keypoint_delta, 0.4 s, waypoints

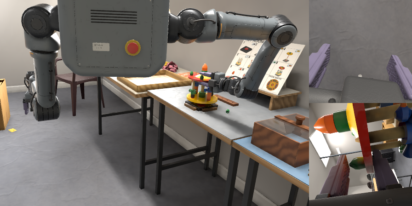R 260 324 1373, -62 0 78, 0 100 0, 39. L -610 546 1370, -13 97 20, 99 11 8, 94. Base. Camera 1300, 1 32 95, 100 -4 0

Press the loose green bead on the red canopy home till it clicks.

R500501499501537501501459501 L500500500 B499500500
